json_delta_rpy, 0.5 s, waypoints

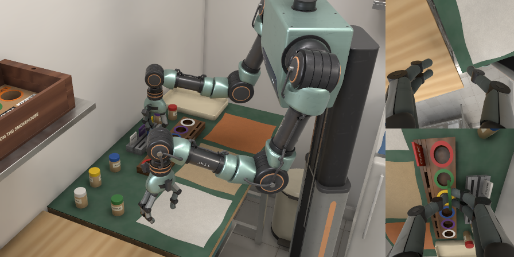R 482 -280 132, 1 0 -100, 89 -45 1, 1, tips 0 -9 145, 12 9 146, -12 9 146. L 449 225 179, 0 0 -100, -80 -61 0, 66, tips 0 42 146, 12 -41 146, -12 -41 146. Base. Camera 410 1232 1106, -4 -84 -54, -100 4 2

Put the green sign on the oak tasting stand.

{"right": {"position": {"x": -53.3, "y": 43.7, "z": -24.1}, "rotation": {"roll": 0.2, "pitch": 0.2, "yaw": 0.0}, "grip": 0.00, "thumb": {"thumb_x": 0.0, "thumb_y": 11.3, "thumb_z": -5.2}, "index": {"index_x": 0.0, "index_y": -8.9, "index_z": -3.9}, "middle": {"middle_x": 0.0, "middle_y": -8.9, "middle_z": -3.4}}, "left": {"position": {"x": 0.1, "y": 0.0, "z": 0.0}, "grip": 0.53, "thumb": {"thumb_x": 0.0, "thumb_y": 0.6, "thumb_z": -0.5}, "index": {"index_x": 0.0, "index_y": -0.4, "index_z": 0.0}, "middle": {"middle_x": 0.0, "middle_y": -0.4, "middle_z": 0.0}}}
